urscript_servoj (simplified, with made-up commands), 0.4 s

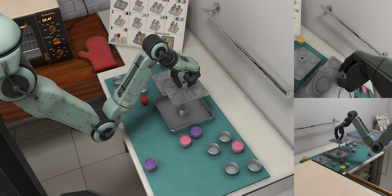R joints -25 24 116 -7 -103 8, 601 242 988, 0 0 -100, 97 24 0, 18, tips 20 38 148, 31 75 150, 8 75 150, -14 52 67. Torso joints 623. Camera 385 -657 1866, 5 69 -72, 99 -13 -6
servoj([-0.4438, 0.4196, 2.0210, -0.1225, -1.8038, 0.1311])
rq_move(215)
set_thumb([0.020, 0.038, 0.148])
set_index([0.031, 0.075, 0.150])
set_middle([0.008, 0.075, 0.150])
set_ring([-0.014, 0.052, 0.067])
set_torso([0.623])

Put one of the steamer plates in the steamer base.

servoj([-0.4441, 0.3801, 1.9985, -0.1225, -1.7417, 0.1402])
rq_move(247)
set_thumb([0.023, 0.064, 0.139])
set_index([0.029, 0.060, 0.145])
set_middle([0.007, 0.062, 0.145])
